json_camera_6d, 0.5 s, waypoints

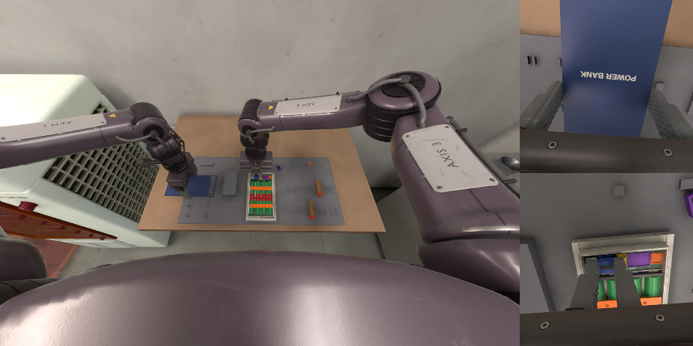R -13 6 682, 0 53 85, 100 1 0, 15. L -250 41 630, 0 53 85, 2 -85 53, 87. Base. Head 0 58. Camera 625, 0 -53 -85
{"right": {"position": [-0.013, 0.006, 0.682], "rotation": [0.012, -0.849, 0.528, 1.000, 0.012, -0.005], "gripper": 0.015}, "left": {"position": [-0.250, 0.041, 0.630], "rotation": [-1.000, -0.015, 0.006, 0.016, -0.848, 0.530], "gripper": 0.087}, "base": [0.000, 0.000, 0.000], "head": [-0.001, 1.012]}

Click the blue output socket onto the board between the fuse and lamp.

{"right": {"position": [-0.013, 0.007, 0.683], "rotation": [0.012, -0.853, 0.522, 1.000, 0.011, -0.005], "gripper": 0.030}, "left": {"position": [-0.250, 0.041, 0.630], "rotation": [-1.000, -0.015, 0.005, 0.016, -0.848, 0.530], "gripper": 0.084}, "base": [0.000, 0.000, 0.000], "head": [-0.001, 1.012]}
